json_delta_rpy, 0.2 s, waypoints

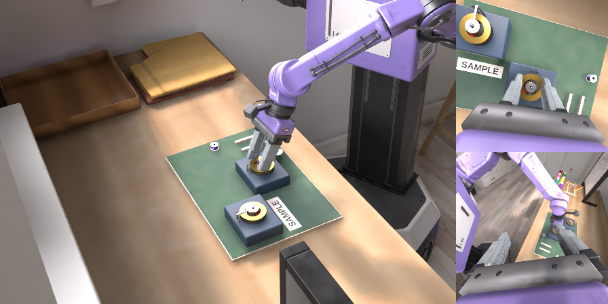R 380 -154 344, 18 84 -51, 95 -2 30, 94. L 625 21 68, 37 -17 -91, -42 -91 0, 40. Camera 1571 716 1025, -60 -50 -62, -60 80 -6

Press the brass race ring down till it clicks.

{"right": {"position": {"x": 3.5, "y": -0.1, "z": -0.8}, "rotation": {"roll": 0.0, "pitch": 0.2, "yaw": 0.0}}, "left": {"position": {"x": 0.2, "y": -0.2, "z": -19.0}, "rotation": {"roll": 0.6, "pitch": 1.0, "yaw": -0.1}}}
